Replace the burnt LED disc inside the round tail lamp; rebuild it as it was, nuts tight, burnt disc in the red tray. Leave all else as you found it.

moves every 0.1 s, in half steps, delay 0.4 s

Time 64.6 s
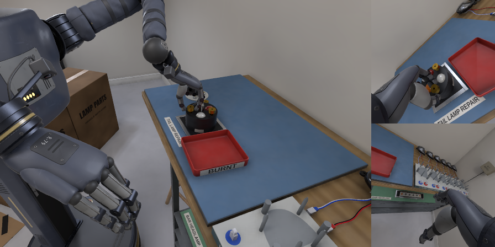C536 R465571304500600500598500482096t515488623i521606624m504606625r487607622l472604602e395553249 L503597414499600501401499483026t515474624i524432626m505435625r490459561l478460555e464517480

L500498500499568502500m500501500r500500501l500500501
L502498501498562499500m500501500l500500501
L502500501498562499500e497538514
L502500501500564500500e501556516
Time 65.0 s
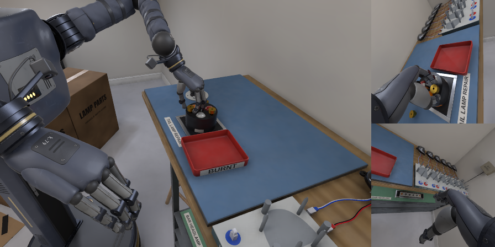C536 R465571304500600500598500482096t515488623i521606624m504606625r487607622l472604602e395553249 L503597414500600501414499551028t515474624i524432626m506431626r490460565l479461558e454523497

L501502503500564500500e507558508
L502500501500570500500e517564498
L500500500500582500500e530558482
L500502500500594500500
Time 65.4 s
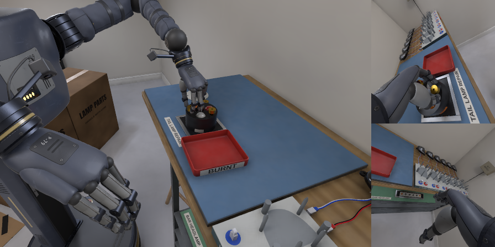C536 R465571304500600500598500482096t515488623i521606624m504606625r487607622l472604602e395553249 L503597414500600500446499584027t515474624i524432626m506432625r490460566l478461559e451526500

L501500498498602499500
L501500498498606499500
L501500498498608499500e559510422
L501500498501608498500
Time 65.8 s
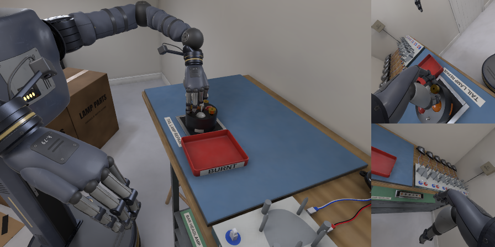C536 R465571304500600500598500482096t515488623i521606624m504606625r487607622l472604602e395553249 L503597414499600501499499600027t515474624i524432626m506432625r490460566l478461559e455539499

L499500497501608498500e552488410
L500502500503608499500
L502500501504608497500e533484420
L500500500501602498500e526476428
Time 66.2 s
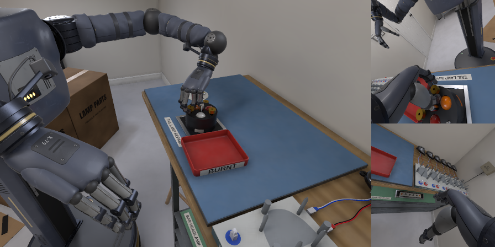C536 R465571304500600500598500482096t515488623i521606624m504606625r487607622l472604602e395553249 L503597414500600499570501572027t515474624i524432626m506432625r490460566l478461559e466543486

L500498500501584498500e515460445
L500500500503560499500e507460461
L501500503503530499500
hold
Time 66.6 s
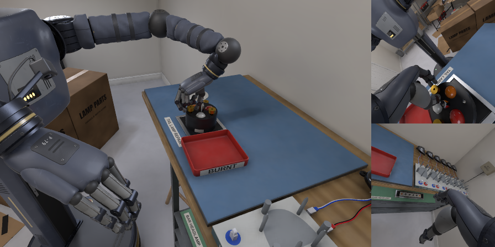C536 R465571304500600500598500482096t515488623i521606624m504606625r487607622l472604602e395553249 L503597414500600499600500501027t515474624i524432626m506432625r490460566l478461559e475542469

hold
hold
Lt500496500i500506500m500505500
L498498499501498498500
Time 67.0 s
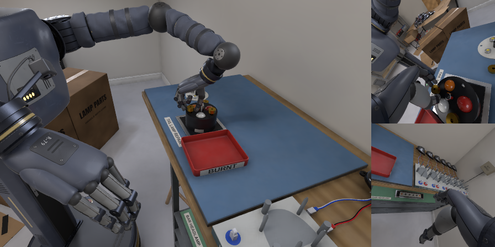C536 R465571304500600500598500482096t515488623i521606624m504606625r487607622l472604602e395553249 L503597414499600500594500465027t515474624i524432626m506432625r490460566l478461559e478535460

Lt500496500i500507500m500506500
L500500500500498500500t500501500i500507500m500506500
Lt500499500i500503500m500501500
L500500500498496499500t500492498i499504498m500503498r500500499
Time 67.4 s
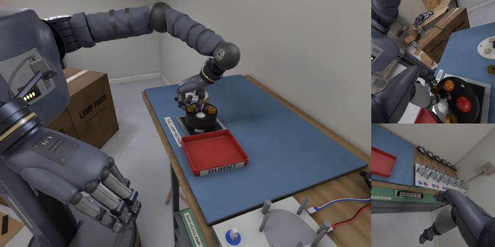C536 R465571304500600500598500482096t515488623i521606624m504606625r487607622l472604602e395553249 L503597414500600500594500466023t515472624i524435626m506435626r490460566l478461559e477535460

L503500499498482499500t501485496i498505497m500505497r500500497l501499498
L503500499500464500500t502481494i498508497m500508496
L500500500500434500500t502483495r500500497l501499497e489500535
L500500500500406500500t502485496i499509497m499509496r500500497
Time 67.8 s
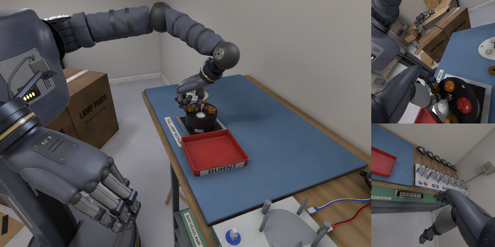C536 R465571304500600500598500482096t515488623i521606624m504606625r487607622l472604602e395553249 L503597414500600500594500467019t515473625i524439626m506438626r490460566l478461559e477535460

L499498502500394500500r500500497l500500498e474502572
L499498502500392500500i498509497r500500497l500500498
L499498502500390500500e455494587
L499498502498390499500t503485495r500499497l500499498
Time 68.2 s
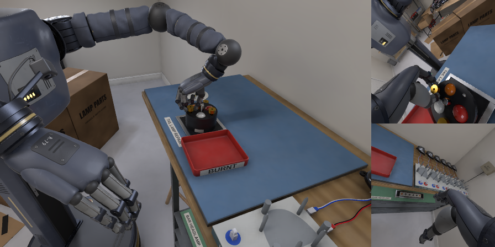C536 R465571304500600500598500482096t515488623i521606624m504606625r487607622l472604602e395553249 L503597414501600500600499503016t515470624i524439626m507438625r490460562l479460556e476536464

L499498502498390499500e440488584
L499498502498392499500
L499498502500398500500r499499498l500499498
L499498502500402500500e451460542
